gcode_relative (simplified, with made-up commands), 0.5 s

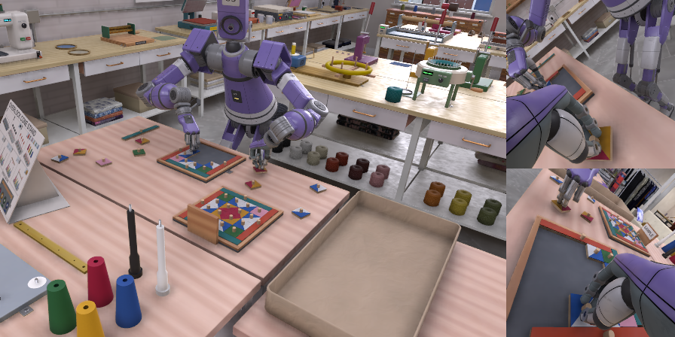R 456 23 33, 3 0 -100, 56 83 2, 5, tips 15 37 125, 24 57 125, 6 56 126, -10 41 65. L 441 334 34, 0 0 -100, 34 94 0, 5, tips 15 -36 124, 24 -55 125, 6 -57 125, -10 -40 65. Base. Camera 1781 924 777, -81 -37 -46, -45 89 7

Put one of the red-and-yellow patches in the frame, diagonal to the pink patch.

T1 G91 G1 X0.2 Y-0.2 Z8.2 A0.0 B0.0 C0.0 S19.8
T1 M100 (thumb) -0.1 -8.4 0.2
T1 M100 (index) 0.1 8.1 0.5
T1 M100 (middle) 0.0 8.8 0.0
T2 G91 G1 X6.2 Y-26.6 Z30.4 A0.3 B-0.1 C12.5 S0.0
